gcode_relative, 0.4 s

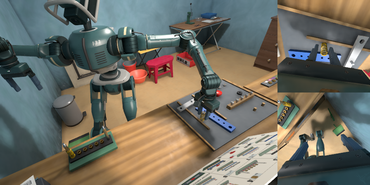R 329 -255 310, 0 0 -100, 0 -100 0, 110. L 304 593 51, 0 0 -100, -87 -49 0, 35. Base. Camera 826 359 623, -79 -13 -60, -7 99 -13

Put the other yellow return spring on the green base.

T2 G91 G1 X0.0 Y0.1 Z0.6 A0.0 B0.0 C0.0 S14.6
